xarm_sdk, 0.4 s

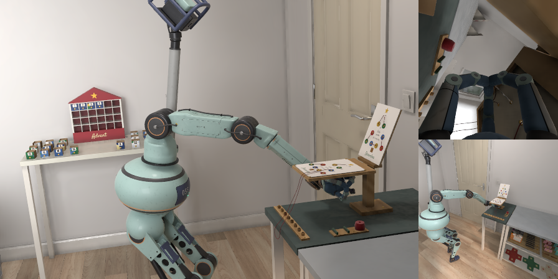R 764 -207 915, 53 -83 17, -9 15 98, 0, tips 0 -5 133, 6 4 133, -6 4 133. Base. Camera 901 -1901 1517, -34 91 -24, 94 34 -7
arm.set_servo_cartesian([764.0, -207.1, 914.7, 79.9, 0.0, 32.5])
arm.set_gripper_position(0)
arm.move_thumb(0.0, -4.7, 132.7)
arm.move_index(6.1, 4.0, 133.3)
arm.move_middle(-5.9, 4.1, 133.1)
base.move(0.0, 0.0, 0.0)

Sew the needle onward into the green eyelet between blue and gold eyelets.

arm.set_servo_cartesian([759.9, -208.0, 924.9, 77.5, 0.1, 32.8])
arm.set_gripper_position(9)
arm.move_thumb(0.0, 5.7, 124.7)
arm.move_index(-8.3, -4.6, 120.8)
arm.move_middle(9.0, -5.0, 120.2)
base.move(0.0, -0.1, 0.0)
